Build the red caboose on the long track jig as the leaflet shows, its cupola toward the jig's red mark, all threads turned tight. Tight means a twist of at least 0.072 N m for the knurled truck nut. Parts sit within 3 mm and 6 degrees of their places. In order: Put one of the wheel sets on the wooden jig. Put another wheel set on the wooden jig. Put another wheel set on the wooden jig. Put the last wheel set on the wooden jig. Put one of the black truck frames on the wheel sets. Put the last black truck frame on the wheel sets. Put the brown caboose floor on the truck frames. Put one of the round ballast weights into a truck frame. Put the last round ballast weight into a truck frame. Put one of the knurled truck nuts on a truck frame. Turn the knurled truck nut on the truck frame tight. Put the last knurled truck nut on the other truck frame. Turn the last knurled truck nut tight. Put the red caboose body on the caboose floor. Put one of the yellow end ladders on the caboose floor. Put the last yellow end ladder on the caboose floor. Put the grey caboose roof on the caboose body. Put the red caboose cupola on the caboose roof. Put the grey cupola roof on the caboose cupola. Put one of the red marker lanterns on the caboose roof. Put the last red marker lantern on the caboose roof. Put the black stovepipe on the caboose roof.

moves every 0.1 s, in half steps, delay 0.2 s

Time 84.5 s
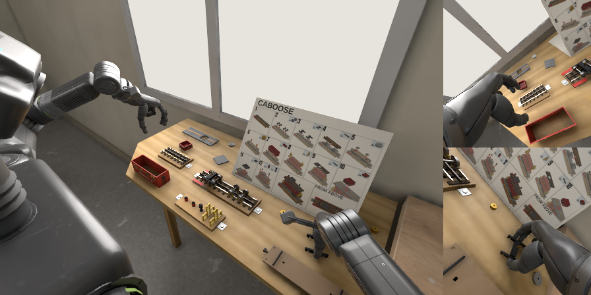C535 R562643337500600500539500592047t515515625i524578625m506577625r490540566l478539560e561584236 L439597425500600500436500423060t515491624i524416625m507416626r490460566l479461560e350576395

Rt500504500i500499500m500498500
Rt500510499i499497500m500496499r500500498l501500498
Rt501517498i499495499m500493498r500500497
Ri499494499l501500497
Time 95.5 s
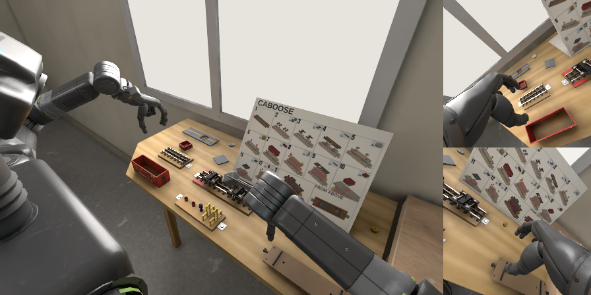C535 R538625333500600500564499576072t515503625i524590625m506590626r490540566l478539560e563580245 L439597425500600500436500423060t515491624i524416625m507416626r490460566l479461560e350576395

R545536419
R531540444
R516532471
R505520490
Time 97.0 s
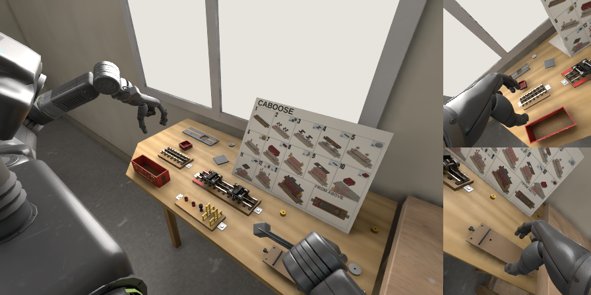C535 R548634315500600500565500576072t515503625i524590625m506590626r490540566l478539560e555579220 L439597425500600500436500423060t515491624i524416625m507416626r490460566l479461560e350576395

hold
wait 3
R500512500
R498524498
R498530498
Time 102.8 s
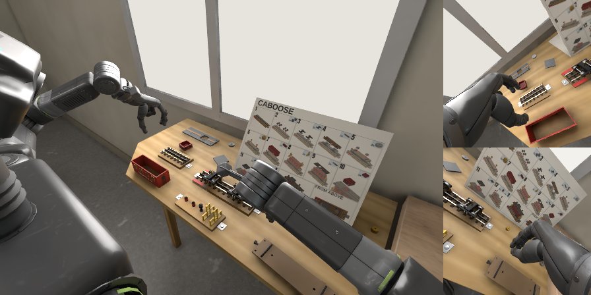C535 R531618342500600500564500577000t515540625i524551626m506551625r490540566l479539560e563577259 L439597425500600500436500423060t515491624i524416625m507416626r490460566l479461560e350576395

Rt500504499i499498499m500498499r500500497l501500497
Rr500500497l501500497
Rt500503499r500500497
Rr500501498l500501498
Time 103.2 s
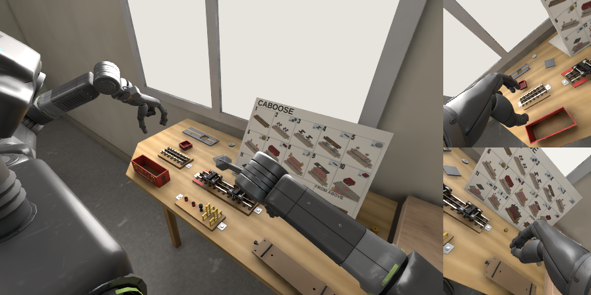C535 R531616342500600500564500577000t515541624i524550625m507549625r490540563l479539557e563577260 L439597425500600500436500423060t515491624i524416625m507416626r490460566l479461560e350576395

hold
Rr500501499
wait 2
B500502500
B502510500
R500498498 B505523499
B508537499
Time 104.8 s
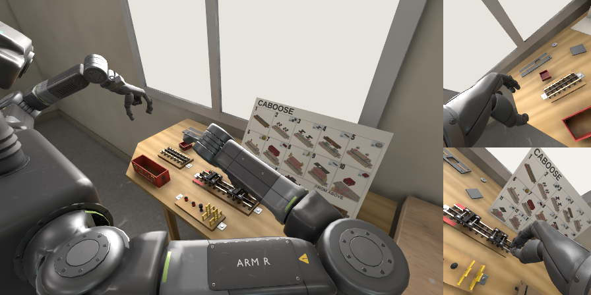C535 R509616369501600500564500577000t515541624i523550625m507550625r490541560l479540555e541577286 L417598454500600499435500424060t515491624i524416625m507416626r490460566l479461560e329576424

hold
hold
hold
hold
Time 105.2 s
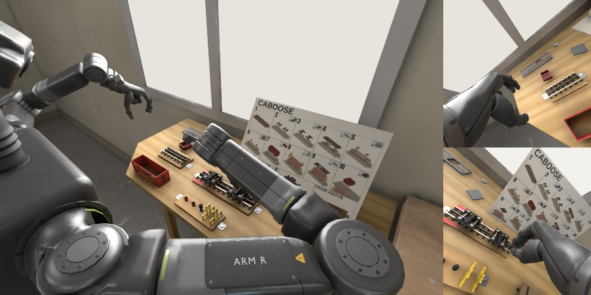C535 R510616368500600500564500577000t515541624i523550625m507550625r490541560l479540555e541577286 L418597452500600500435500424060t515491624i524416625m507416626r490460566l479461560e329576423

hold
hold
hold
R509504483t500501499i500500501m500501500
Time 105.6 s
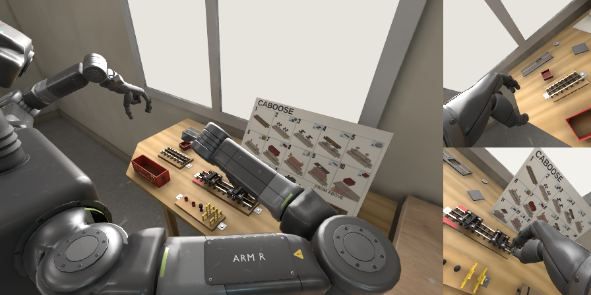C535 R509616369500600500564500577000t515541624i523550625m507550625r490541560l479540555e541577287 L417598454500600500436500424060t515491624i524416625m507416626r490460566l479461560e328576423

R518508469500502500500t500488502i502513503m501514503r500500502l500500502
R525512456t499471502i502529502m502532502r500499503l500500503
R527514452500502500500t500464500i501535500m500534500r500498503
R533518446500502500500i499523499r500499503
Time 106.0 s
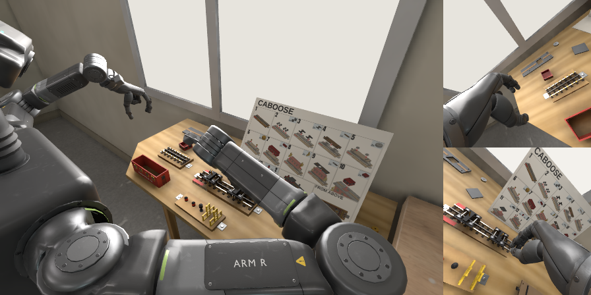C535 R512617365500600500565500576006t515536625i524557627m507557626r490541561l479540556e541577280 L417598453500600500436500424060t515491624i524416625m507416626r490460566l479461560e328576423

R537518442500504500500i498515497m498514498l500500502
R538518438500504500500i499507498
R538520438500504500500r500501501
R538520438i500502500m500501500r500501501l500499501
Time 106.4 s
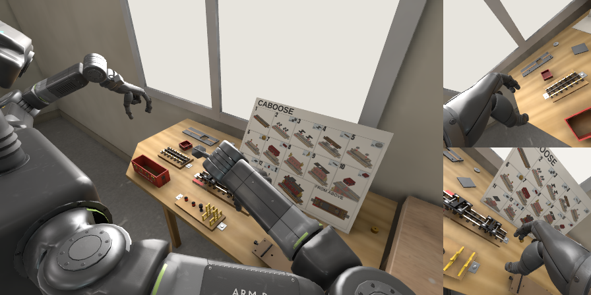C535 R517620356500600500566500575066t515505624i524586626m507587626r490539565l479540558e540578268 L418597453500600500436500424060t515491624i524416625m507416626r490460566l479461560e328576423

R536520438500502500500
R536520438500504500500
R538520438
R538520438500504500500
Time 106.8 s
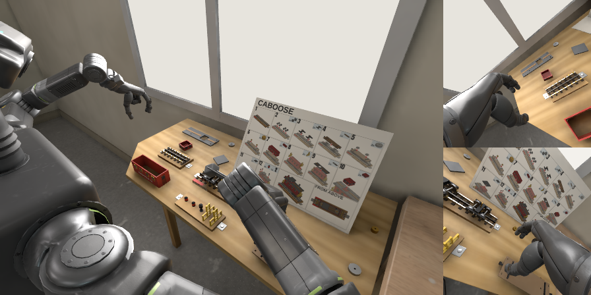C535 R525625343500600500568500574072t515503624i524591625m506590625r490540566l478539560e534578249 L418597453500600500436500424060t515491624i524416625m507416626r490460566l479461560e328576423

R538520440
R537520442500504500500
R535518444
R529514454500502500500
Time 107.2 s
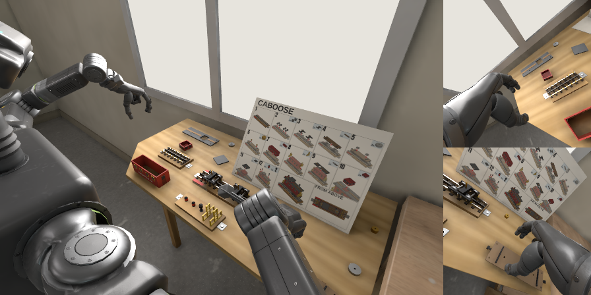C535 R533629330501600500569499572072t515503624i524590625m506590625r490540566l478539560e525574234 L418597453500600500436500424060t515491624i524416625m507416626r490460566l479461560e328576423

R524512463500502500500
R517510475500502500500
R511508483e487502489
R506508494
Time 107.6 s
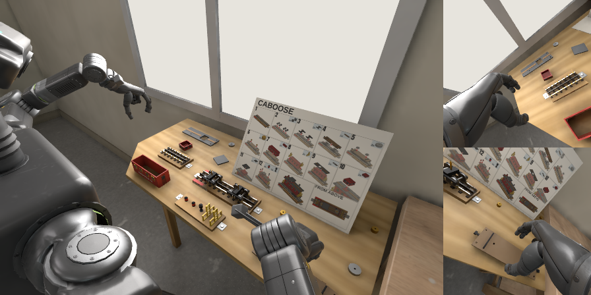C535 R539633320500600500571499571072t515503624i524590625m506590625r490540566l478539560e516570224 L417597453500600500436500424060t515491624i524416625m507416626r490460566l479461560e328576423

R502506500
hold
hold
hold
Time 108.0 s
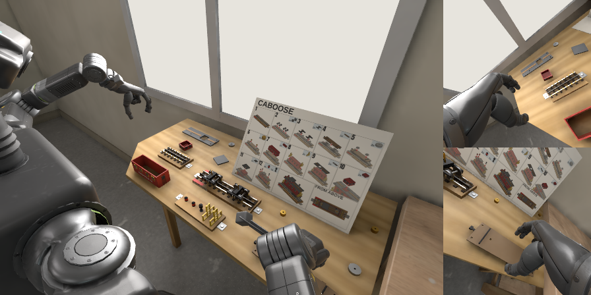C535 R540634318501600500571499570072t515503624i524590625m506590625r490540566l478539560e515571223 L418597453500600500436500424060t515491624i524416625m507416626r490460566l479461560e328576423

hold
hold
R500498502
hold
hold
R500500502
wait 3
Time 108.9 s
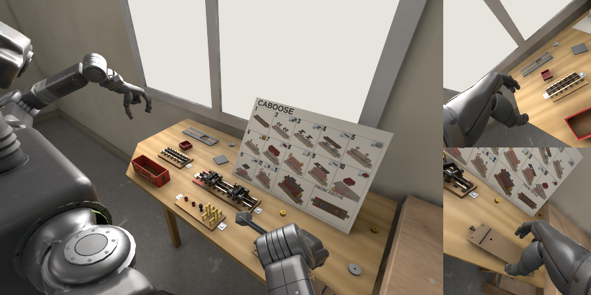C535 R540634318501600500571499570072t515503624i524590625m506590625r490540566l478539560e516571224 L418597453500600500436500424060t515491624i524416625m507416626r490460566l479461560e328576423

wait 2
R500510500
R502524500
R502532500
R502530502t500505500i500497500m500497500
R500522502t500507500i500495500m500495500
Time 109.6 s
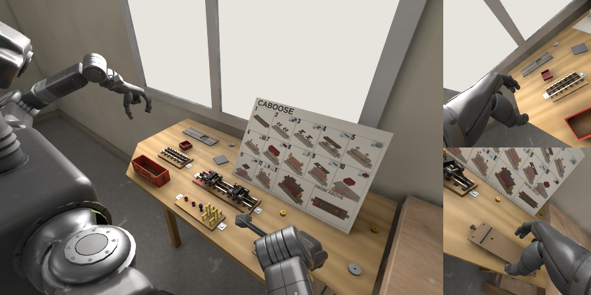C535 R540638318500600500571500570072t515503624i524590625m506590625r490540566l478539560e516571224 L417597453500600500436500424060t515491624i524416625m507416626r490460566l479461560e328576423

R500514500i500495500m500495500
Rt500506500i500495500m500495500
Rt500505500i500495500m500495500
Rt500505500i500495500m500495500
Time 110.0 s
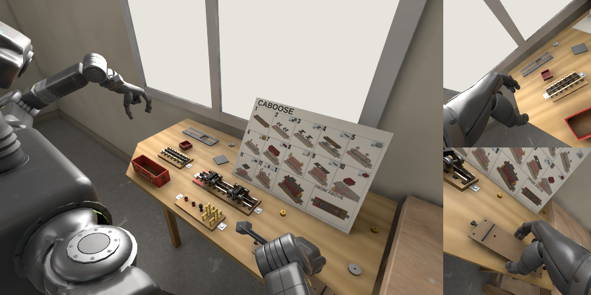C535 R540642318500600500571500570061t515509624i524586625m506586625r490540566l478539560e517571225 L418597453500600500436500424060t515491624i524416625m507416626r490460566l479461560e328576423

R500498502t500504500i500495500m500495500
Rt500499500i500499500m500499500
Rt500504500i500499500m500499500l501500499
Rt500509499i500497499m500497499r500500497l501500498
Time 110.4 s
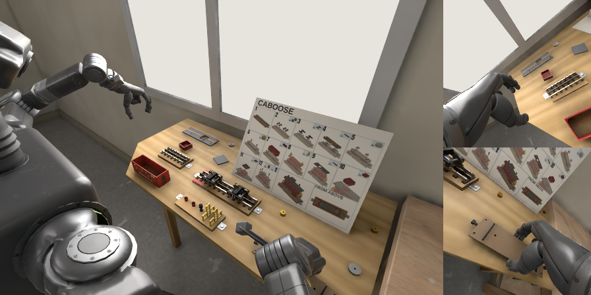C535 R540642318500600500571500570054t515512624i524581625m506581625r490540566l478539560e517571225 L418597453500600500436500424060t515491624i524416625m507416626r490460566l479461560e328576423

Rt500513499i499495500m500495499l501500497
Rr500500497
Rt501512499i499494500m500494499r500500497l501500497
Ri500493499m500493499r500500497
Rr500500497l500500498
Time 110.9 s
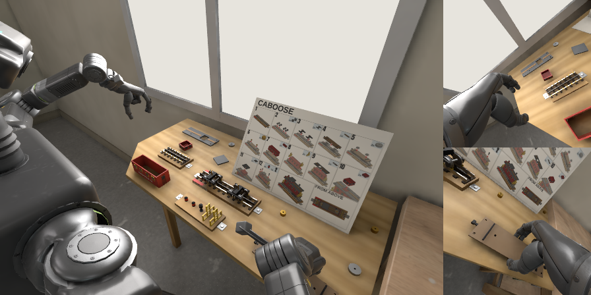C535 R540642318500600500571500570052t515514624i523581626m506581625r490540563l479539557e517571225 L418597453500600500436500424060t515491624i524416625m507416626r490460566l479461560e328576423

Rr500500497l500500498
hold
Rm500494499r500501497l500501498
hold
hold
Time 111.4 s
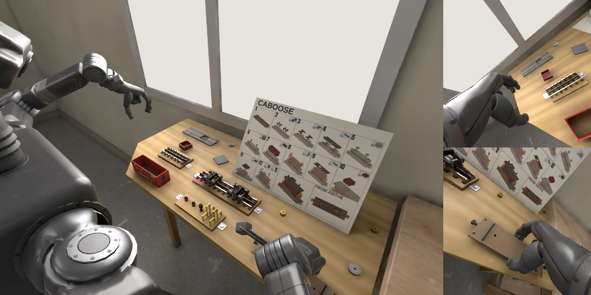C535 R540642318500600500571500570051t515514624i524580625m506580625r491540558l479540553e517571225 L418597453500600500436500424060t515491624i524416625m507416626r490460566l479461560e328576423

R500490500r499501499l500501499
R500480500
R500470500
R498464504r500501499l500501499
R487460525
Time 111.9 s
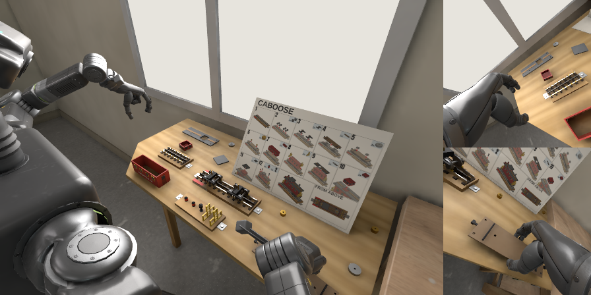C535 R540640318500600500571500570051t515514624i524580625m506580625r490541557l478541552e517571225 L418597453500600500436500424060t515491624i524416625m507416626r490460566l479461560e328576423

R475460548500498502500
R460462574
R451466589498496500500
R446468597
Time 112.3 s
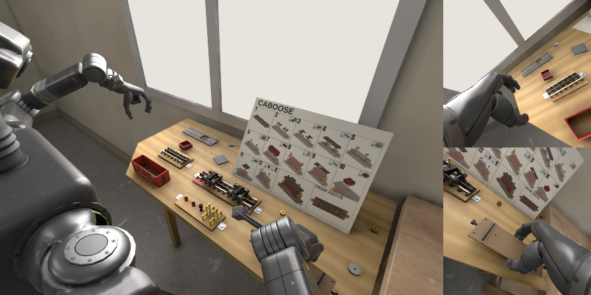C535 R537632325500600500571500571051t515514624i524580625m506580625r490542556l478542551e522573230 L417597453500600500436500424060t515491624i524416625m507416626r490460566l479461560e328576423

R446468599500496500500
R446470599e558514629
R444474598500496500500e546506635
R444476598500496500500
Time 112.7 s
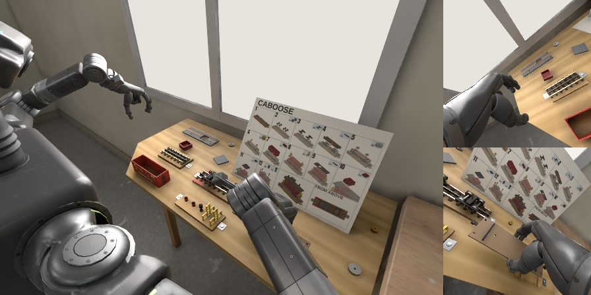C535 R526625344500600500569500573051t515514624i524580625m506580625r490542556l478542551e536578254 L418597453500600500436500424060t515491624i524416625m507416626r490460566l479461560e328576423

R444478598500496500500
R444480600502496500500
R444482598502496500500e498498630
R444490598500496500500e488496627
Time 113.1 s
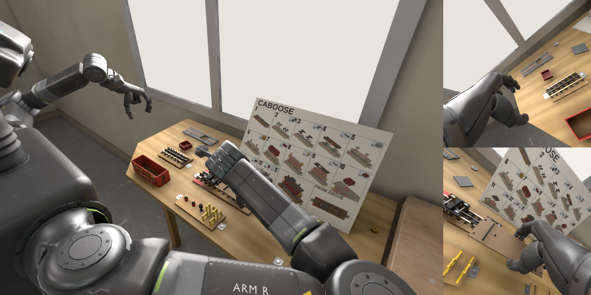C535 R514621365500600499567501574051t515514624i524580625m506580625r490542556l478542551e541579283 L418597453500600500436500424060t515491624i524416625m507416626r490460566l479461560e328576423

R445496593500496500500e479498617
R456510575e477506590
R469522552502496500500
R483526525
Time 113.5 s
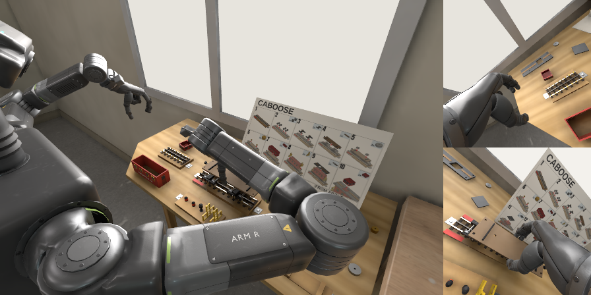C535 R505619383500600499565501576051t515514624i524580625m506580625r490542556l478542551e539579303 L418598453500600500436500424060t515491624i524416625m507416626r490460566l479461560e328576423

R496520506
R500512498
R502508496
hold
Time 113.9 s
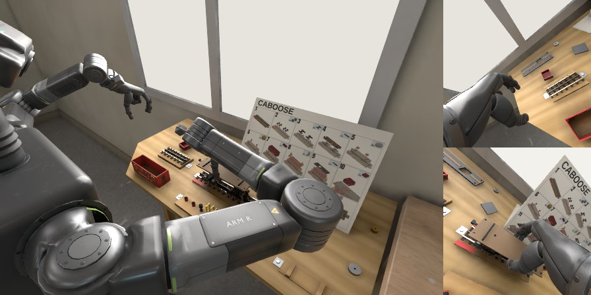C535 R500624390500600500564500577051t515514624i524580625m506580625r490542556l478542551e536582310 L418598453500600500436500424060t515491624i524416625m507416626r490460566l479461560e328576423

R500500498
hold
hold
hold
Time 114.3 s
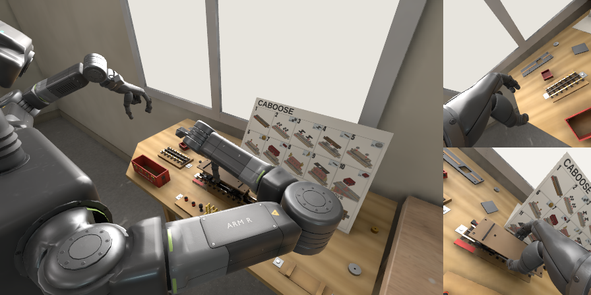C535 R500625390500600500564500577051t515514624i524580625m506580625r490542556l478542551e536582310 L417598453500600500436500424060t515491624i524416625m507416626r490460566l479461560e328576423

hold
hold
R502496494
R502496492
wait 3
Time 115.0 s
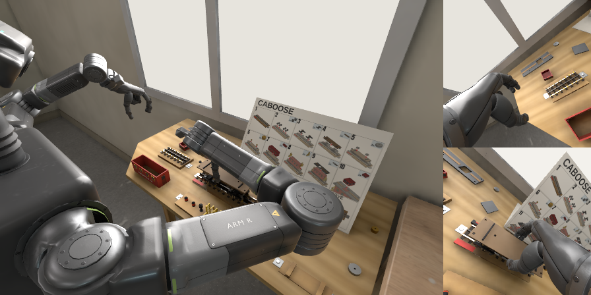C535 R500625390500600500564500577051t515514624i524580625m506580625r490542556l478542551e536582310 L417598454500600500436500424060t515491624i524416625m507416626r490460566l479461560e328576423

hold
hold
Rt502513499i499495500r500501500
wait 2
R500502498498500500500
R500504498
R500506498
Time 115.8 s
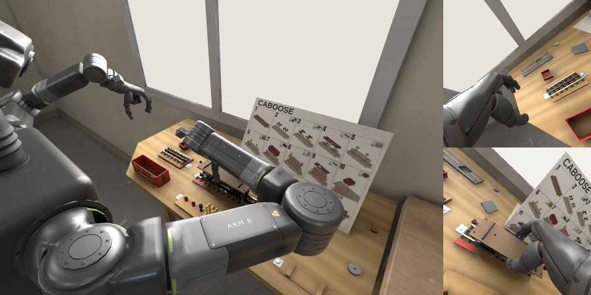C535 R500625390500600500564500577051t517514625i523581625m506580625r490543556l478542551e536582310 L417598453500600500436500424060t515491624i524416625m507416626r490460566l479461560e328576423

R502504498500502502500
Rt500512499i500493500
hold
hold
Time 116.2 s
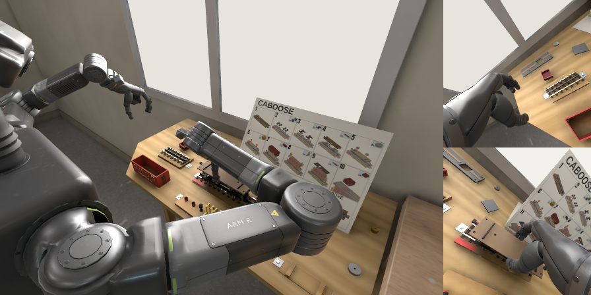C535 R500627390499600499564502577051t517514625i523581625m506580625r490543556l478542551e536583310 L417598454500600500436500424060t515491624i524416625m507416626r490460566l479461560e328576423

hold
hold
R500500496502496500500
R500500496504494500500
R502502496t499512498
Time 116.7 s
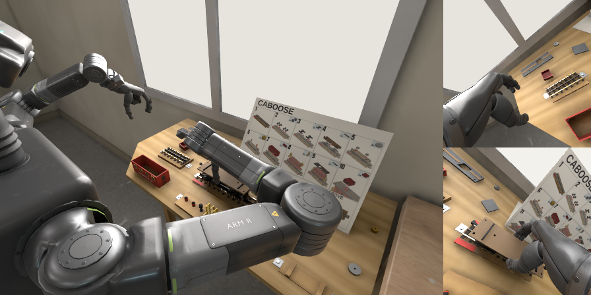C535 R500627390499600499564502576051t516514625i524580626m506580625r490543556l478542551e536583310 L417598453500600500436500424060t515491624i524416625m507416626r490460566l479461560e328576423

R502504496502498500500
R500506496
R500504498
R500502498
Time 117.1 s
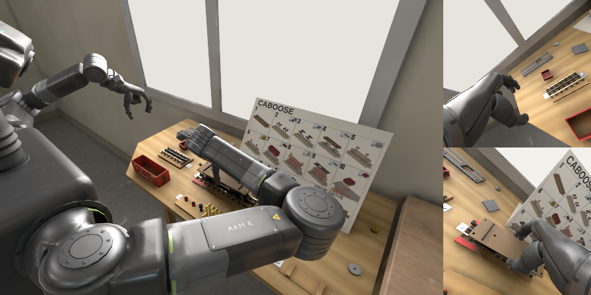C535 R501628390499600501562500578051t516514624i524581626m506580625r490543556l478542551e537584308 L418598453500600500436500424060t515491624i524416625m507416626r490460566l479461560e328576423

hold
hold
hold
hold
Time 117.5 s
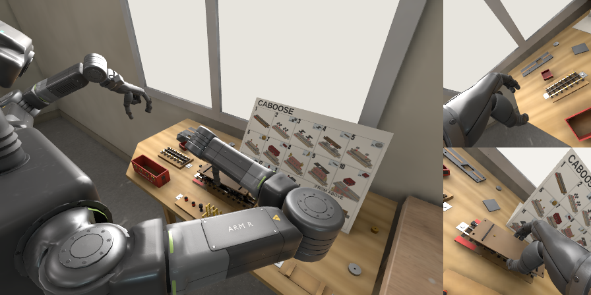C535 R501628390499600501562500578051t515514624i524580626m506580625r490543556l478542551e536584309 L418598453500600500436500424060t515491624i524416625m507416626r490460566l479461560e328576423

hold
R500492496
R500488496
R500488498
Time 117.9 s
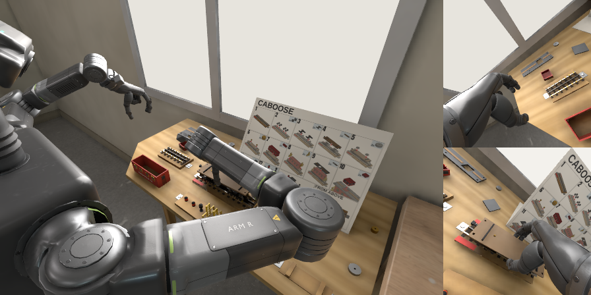C535 R500628390499600501562500578051t515514624i524580626m506580625r490543556l478542551e536584309 L418598454500600500436500424060t515491624i524416625m507416626r490460566l479461560e328576423

R502492498
hold
hold
hold
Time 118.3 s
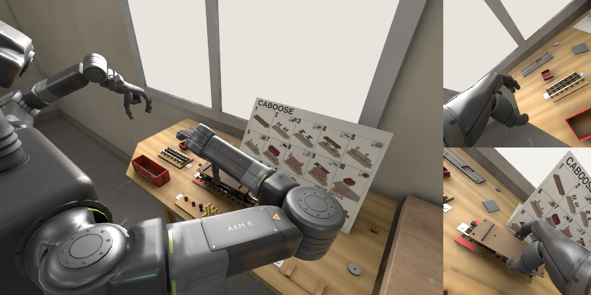C535 R500627390499600501562500578051t515514624i524580626m506580625r490543556l478542551e537584309 L417598454500600500436500424060t515491624i524416625m507416626r490460566l479461560e328576423

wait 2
R500498496504502502500
R500500496506504506500
R500502496
R500504498502502502500
R500504498
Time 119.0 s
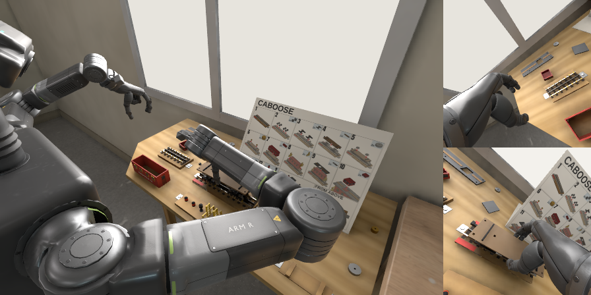C535 R500627390497600503563499577051t515514624i524580626m506580625r490543556l478542551e537585307 L417598453500600500436500424060t515491624i524416625m507416626r490460566l479461560e328576423

R500504498
hold
Rt502512499i499494499
hold
